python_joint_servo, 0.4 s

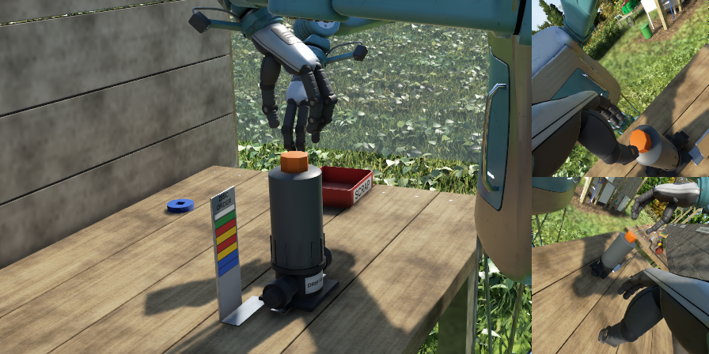R joints 80 71 -83 111 106 -54 -44, 423 -254 175, 0 0 -100, 26 97 0, 69, tips 15 5 125, 21 88 126, 4 89 125. L joints 104 -6 -96 60 124 -116 -135, 409 -2 272, 1 1 -100, 89 -45 0, 52, tips 15 -13 124, 21 -81 125, 4 -80 126. Torso joints 322. Base. Camera 262 1017 509, 18 -94 -30, -98 -17 -5
right.servo_j([1.388, 1.235, -1.454, 1.938, 1.857, -0.946, -0.766])
right.gripper.move(0.069)
right.move_thumb(0.015, 0.005, 0.125)
right.move_index(0.021, 0.088, 0.126)
right.move_middle(0.004, 0.089, 0.125)
left.servo_j([1.810, -0.111, -1.682, 1.053, 2.170, -2.016, -2.360])
left.gripper.move(0.052)
left.move_thumb(0.015, -0.013, 0.124)
left.move_index(0.021, -0.081, 0.125)
left.move_middle(0.004, -0.080, 0.126)
torso.move(0.322)
base.move(0.000, 0.000, 0.000)

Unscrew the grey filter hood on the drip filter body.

right.move_thumb(0.015, 0.004, 0.125)
right.move_index(0.021, 0.089, 0.126)
left.servo_j([1.747, -0.116, -1.701, 1.051, 2.117, -1.974, -2.373])
left.gripper.move(0.045)
left.move_thumb(0.015, -0.019, 0.124)
left.move_index(0.021, -0.077, 0.125)
left.move_middle(0.004, -0.077, 0.125)
